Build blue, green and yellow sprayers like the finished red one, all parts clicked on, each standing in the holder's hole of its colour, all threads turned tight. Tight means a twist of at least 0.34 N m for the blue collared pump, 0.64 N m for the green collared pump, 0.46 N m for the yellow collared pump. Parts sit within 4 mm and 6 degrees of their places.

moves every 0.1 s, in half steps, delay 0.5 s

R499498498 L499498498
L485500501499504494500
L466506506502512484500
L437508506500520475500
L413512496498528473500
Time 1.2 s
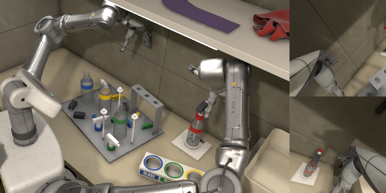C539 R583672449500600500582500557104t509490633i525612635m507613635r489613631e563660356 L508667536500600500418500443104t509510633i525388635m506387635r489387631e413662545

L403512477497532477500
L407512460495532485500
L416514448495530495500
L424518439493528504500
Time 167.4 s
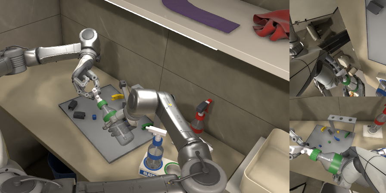C539 R488697441425566497552562559017t516535631i527571633m506564631r489568630e546645347 L472682469561530427576454545010t516464634i525437636m505439635r489453560e381679508

Rt502539481 L499498498560528426500t496468486
Rt501539482 L499498498559528423500t496468486
Rt501538482r500497500 L499498498558528425500t496468486
Rt500537484i496475492m500499500 L499500498558528425500t496468486
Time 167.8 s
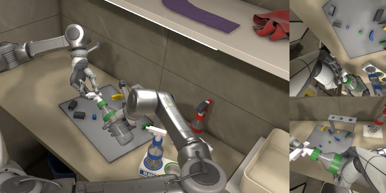C539 R488697441425566497552562559016t516535631i524571633m506563631r489568630e546645347 L472682469562528427543410501010t516465634i526438635m508439635r489453560e373677509

Rt500536484i496476492 L501498496559528423500t496468486
Rt500535485i496477492m499500500 L501498496557528423500t496468486
Rt499534486i496477493 L499498496557528423500t496468486
Rt499530488i496480494m500501500r500497499 L499500496554526424500t496469487
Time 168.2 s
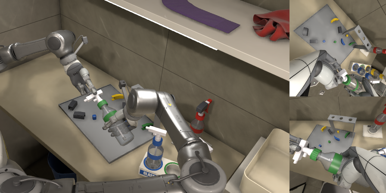C539 R488697441425566497552562558015t516535631i526570633m506563630r489567629e546645347 L472682469561527426486411456010t516464634i526438635m507439635r489453560e360682506

Rt499514496i498491498m501500500r500499500 L499500498545520437500t496469487
Rt500501500i501500500r500501500 L500500498531514454500t496469486
Rt500500499 L501498496517510473500t496468486
Rt500501499i501500500m500501500r500501500 Lt496468487
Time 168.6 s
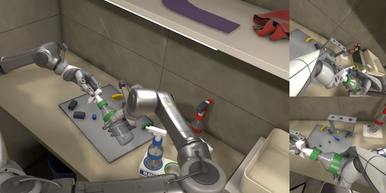C539 R488697441425566497552562558016t516535631i526570633m506563631r489568630e546645347 L472682470559527424437458435010t516464634i526438636m507439635r489453560e348695497

Rt500501499m500502500r500501500 Lt496468487
Rt500499500i500501500m500503500r500503500 Lt496468486
Rt499495501i500507501m500508502r500508500 Lt496468486
Rt498487502i499514501m500516503r500513501 L499498498t496468486
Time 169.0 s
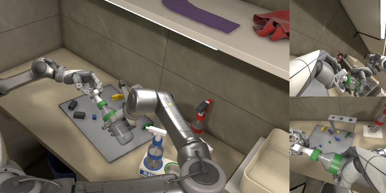C539 R487697442425566497552562559019t516532631i525571633m507563631r489568630e546645347 L472682470559527424420512442010t516464634i526438635m507439635r489453560e347714483

Rt497484503i499517502m500519504r500516501 Lt496468486
Rt498487502m500516502r500513501 Lt496468486
Ri499505501r500507500 L499498498498498501500t496468486
Rm500504500 L499498498486494515500t496468487
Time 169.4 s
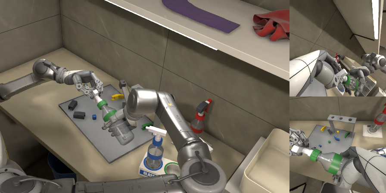C539 R488697441425566497552562558022t516531631i526572633m507565631r489570630e546645347 L472682469559526424419518444010t516465634i526438635m507439635r489453560e348716481

R500498498t500499500i500499500m500502501 L499498496471488534500t496468487e483440547
Rt500499500 L499498496457480554500t496468486
L497500497445474567500t496468486
L496500499439470576500t496468486e526400574
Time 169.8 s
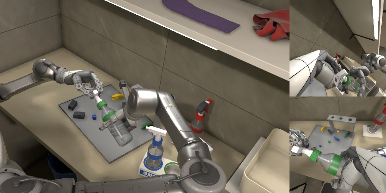C539 R488697441424565497552563558055t513516634i525589635m507585635r489587631e546645347 L472682469559526424419517444010t516464634i526438635m507439635r489453560e348716481

L499498498437470578500t496468487
L499496498437470576500t496468487
L499496498439472576500t496468487
L497496495439472576500t496468486
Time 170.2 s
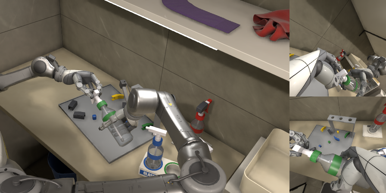C539 R488697442424565497552563558060t512513634i525590636m507589635r489589631e546645347 L472682469559525424424488437010t516465634i526438635m507439635r489453560e345705490

L497496493437472578500t496468486
L497496493437472576500t496467486m499515493
L499494494437474576500t496467486
L499494494435474575500t496467486
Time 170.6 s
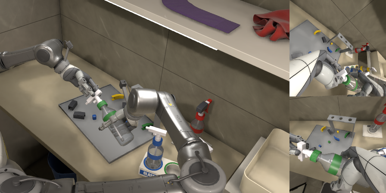C539 R488697442424565497552563558061t512513634i525590636m507589636r489589631e546645347 L472683469562524426462426444010t516465634i526438635m507439635r489453560e352686503

L502494492435472575500t496468486
L502496492438472574500t496468486
L501496494438472574500t496468486
L501496496436472573500t496468486
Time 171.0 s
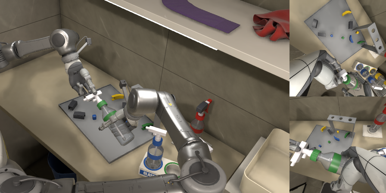C539 R488697442424566497552563558061t512513634i525590636m507589636r489589631e546645347 L471683469564527428520404482010t516465634i526439635m507439635r489453560e365677509

L501494496436470573500t496468486
L501496496437470576500t496468486
L501496496437470576500t496468486
L502498499436470573500t496468486
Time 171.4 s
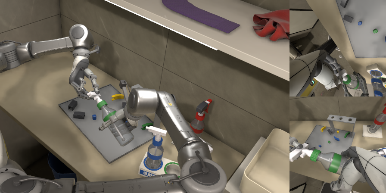C539 R488697442424566497552563558061t512513634i525590636m507589636r489590631e546645347 L471682469563529428567432531010t516465634i526439635m507438636r489453560e377676509

L502498499436470573500t496468487m498516492
L502498499436470573500t496468487
L500498498436470573500t496468486m499516491
L500498498436468573500t496468487
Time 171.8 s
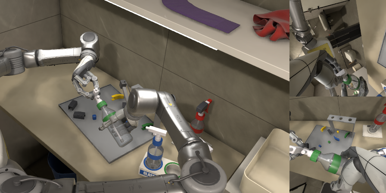C539 R488697442424565497552563558061t512513634i525590636m507589636r489590631e546645347 L471681469562532428577497564010t516465634i526439635m507438636r489453560e380681507

L500498498438468574500t496468486i496516493m499516491
L500500498438468574500t496468486m496515492
Rt500502500i500498500m500498500r500498500 L502502500438468574500t497468486m496515492
Rt501505500i500495500m500494500r500495500 L502502500438468574500t497469487m497516492
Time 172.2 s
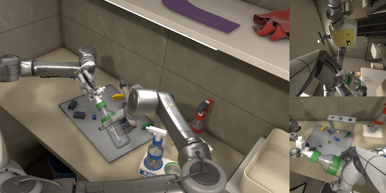C539 R488697442424565497552563558061t512513634i525590636m507589636r489590631e546645347 L472681469559533426545563564010t516464634i526438635m506438636r489453560e374688505

Rt501509500i500492500m500491500r500491500 L500500500441470570500t497469487m499517491
Rt502511500i500490500m500490500r500490500 L499500498452476557500t497469487
Rt502510500i500489500m500489500r500489500 L499500498469482538500t497469487
Rt502510500i500489500m500494500r500490500 L499500496485490519500t497469487
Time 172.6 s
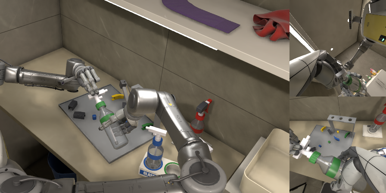C539 R488697442424565497552563558061t512513634i525590636m507589636r489590631e546645347 L472681469557531424488595530010t516464634i526438635m508438636r489453560e359692502

Rt501504500i500494500m500494500r500495500 L499500496497496503500t497469487m498516492
Rt500509498i499494499m500497499r500499500 L499498496514504483500t497469487
Rt503532489i498482494m499491496r500496499 L499496496529512464500t497469487
Rt507551475i497471488m499486493r500493498 L501496496546522445500t497469487
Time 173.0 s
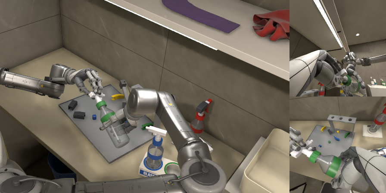C539 R488697442424565497552563558044t514521634i525582636m507581636r489581631e546645347 L472681469557528423441580486010t516464634i526438635m508438636r489453560e345689500

Rt507551472i496468486m499487494r500492498 L501496496557528433500t497469487
Rt506549474i496467487m500488495r500492498 L499498494560530426500t497469487
Rt504541479m500493499r500493498 L498498491563530424500t497469487
Rt504539480m500496499r500493498 L496496491563530424500t497468486m497514492
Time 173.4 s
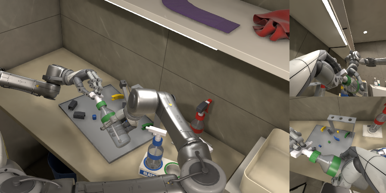C539 R488697442424565497552563558034t514524634i525575636m507573636r489574632e546645347 L472681469558529424439577482010t516464634i526438635m509438636r489453560e343689499

Rt503540479i501473490r500495499 L498496491565532425500t497468486
Rt503539480i501474491 L497498493564532427500t497468487m497515492
Rt502536483i498478493m500498499r499497500 L497500493564530427500t497468487
Rt501531487i493483495m501502501r499497500 L497502495564530427500t497469487
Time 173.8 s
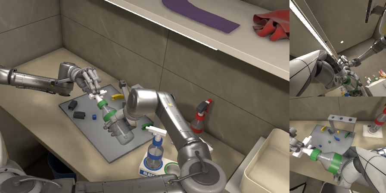C539 R488697441425566497552562559011t517538629i518568631m505561630r489569630e546645347 L472681469559530425480595522010t516465634i526438635m509439635r489453560e356693501

Rt499526490i498485496m501503501r500498500 L497500493565532425500t497468486
Rt498522493i499486497m500504502 L497500493564530427500t498468486
Rt498519494i499488497r500498500 L497500493564530427500t498468486
Rt497517495i498489498m500503502r500499500 L497500495565530425500t498468486
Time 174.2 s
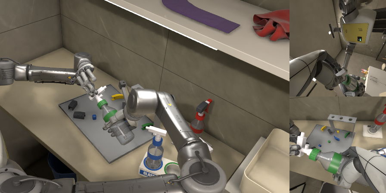C539 R488698441425566496552562558012t516536631i529568632m505559630r489567629e546645347 L472681469560531426538570560010t516464634i526438635m508438635r489453560e372691504

Rt497515496i498490498m500503501 L499500496565530425500t498468486
Rt496515496i498489498 L499500498565530425500t498468487
Rt497517495i499488497m500501500 L499500498565528425500t497468487
Rt497520493i498486496m500499499 L499500496563528424500t497468487
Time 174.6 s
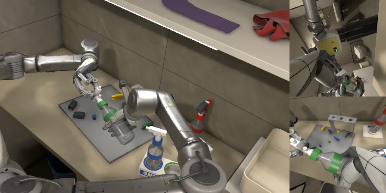C539 R488697441425566497552562559015t516535631i525570634m506562631r489568630e546645347 L472682468562530428574508567010t516465634i526438635m508439635r489453560e380684506

Rt497523492i498484495m500498499r500498500 L500498498563528424500t498468487
Rt498526491i498483495m500497499 L500498498565528425500t498468486
Rt498528489i498482494m500497499r500497499 L500500498565528425500t498468486
Rt498528489r500496499 L501498496563528424500t498468486
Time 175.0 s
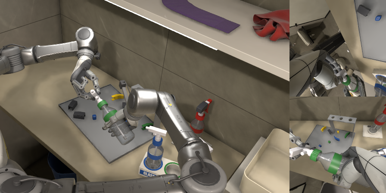C539 R488697441425566497552562559018t516533632i525571634m506565633r489568630e546645347 L471682469563529428571440538010t516465634i526438635m508439635r489453560e379678509

Rt497527490 L501498496563530422500t498468486
Rt497526490i498483495r500498500 L501498496563530422500t498468486
Rt497525491m500500501r500498500 L501498496561528422500t498468486
Rt496524492i498485496m500501501 L501496496561528422500t498468486
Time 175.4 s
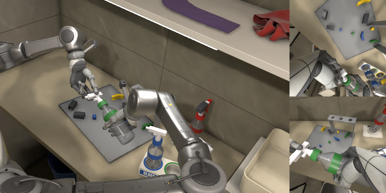C539 R488697441425566497552562559016t516535631i525570634m506564632r489568630e546645347 L472682469563527427529405490010t516465634i526438635m508439635r489453560e369677509

Rt496522493i498486497 L499496494561528422500t498468486
Rt495520493i498488497m500502500 L499496494559528423500t498468486
Rt496515496i499491498r500499500 L501496494556526427500t498468486
Rt498506498i500496499m500500501 L501496496545520441500t498468486
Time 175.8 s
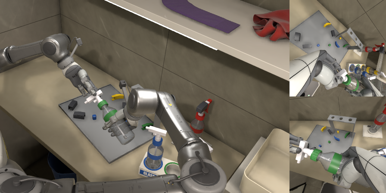C539 R488697441425566497552562559015t516535631i525569633m506562631r489567630e546645347 L472683469561526425471420448010t516465634i526438635m508439635r489453560e355684504

R500498498t500501500i500499500m500499500r500501500 L501496496531514456500t498468486
Rt500500499i500500499m500499500 L499496496516508475500t498468486
Rt500501500m500501500r500501500 Lt498468486
Rt500501500i500501500m500502500r500501500 L499498496t498468486
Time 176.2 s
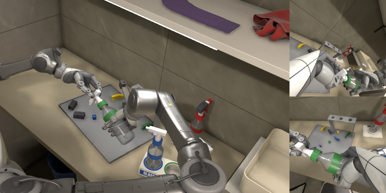C539 R488697441425566497552562559017t516534632i525570634m506563632r489567630e546645347 L472682469559527424427476436010t516465634i526438635m508439635r489453560e345700493

Rt500499500i500503501m500503500r500503500 Lt498468486
Rt499494500i500508501m500509501r500510500 L499498496500500498500t498468486
Rt498487501i499514501m500516502r500517501 Lt498468486
Rt497482502i499517501m500519503r500516501 Lt498468486
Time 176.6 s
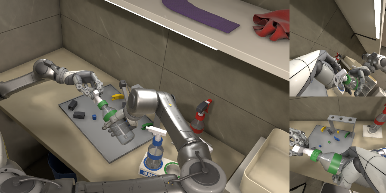C539 R488697442425566497552562558020t516531632i525571634m506563632r489568630e546645347 L473682469559527424419517443010t516465634i526438635m508439635r489453560e347715482

Rm500516502r500512501 Lt498468486
Rt499494501i500505500 Lt498468486
Rt500499500i500499500 L500498498495498505500t498468486
L500498498483492521500t498468486
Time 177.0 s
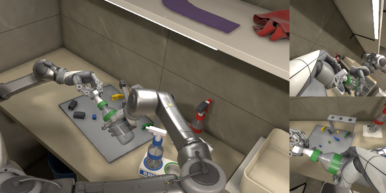C539 R488697442425566497552562558026t515529632i525575634m506567632r489572630e546645347 L473682469559526424419518443010t516465634i526438635m508439635r489453560e347716481

R500498498m500501500 L499498498469486538500t498468486e484434552
L497498497452480555500t498468486
L497500497443476567500t498468486
L499500498440472574500t498468486
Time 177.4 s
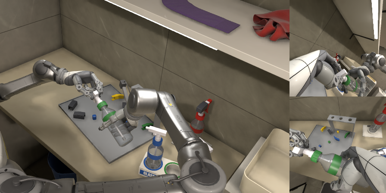C539 R488697442424565497552563558061t512512634i524591635m506587635r489589631e546645347 L473682469559526424419518444010t516465634i526438635m508439635r489453560e347716481

L499500498437472576500t498468486
L499498498437472576500t498468486
L497498497437472576500t498468486
L497496495438472574500t498468486i497516493
